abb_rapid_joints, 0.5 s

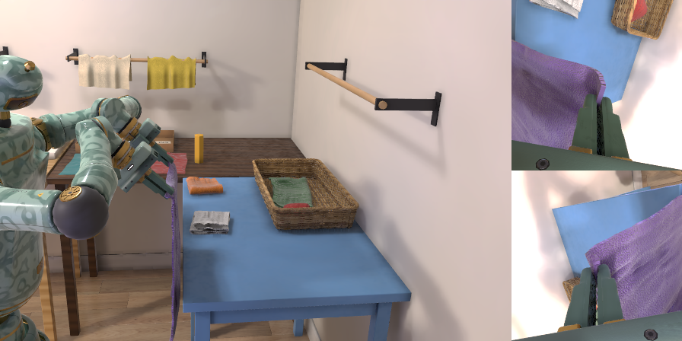R joints 110 37 -74 133 106 -130 45, 501 -123 279, 74 1 -67, -67 0 -74, 4. L joints 112 36 -76 133 106 -129 46, 499 118 278, 75 -1 -67, 67 0 75, 3. Torso joints 235. Base. Camera 534 -1218 715, 15 93 -33, 99 -15 4
T_ROB_R: MoveAbsJ [110.1,36.9,-73.8,133.0,106.4,-129.7,44.6], vmax, fine, tool0;
T_ROB_R: g_MoveTo 4.3;
T_ROB_L: MoveAbsJ [111.9,36.1,-75.9,133.2,106.1,-128.5,45.6], vmax, fine, tool0;
T_ROB_L: g_MoveTo 2.9;
Set_torso [234.7];
Set_base [0.0,0.0,0.0];

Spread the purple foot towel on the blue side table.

T_ROB_R: MoveAbsJ [97.0,37.7,-77.7,133.7,91.7,-125.0,41.4], vmax, fine, tool0;
T_ROB_R: g_MoveTo 0.0;
T_ROB_L: MoveAbsJ [98.1,36.6,-79.3,133.7,91.9,-125.5,42.9], vmax, fine, tool0;
T_ROB_L: g_MoveTo 0.0;
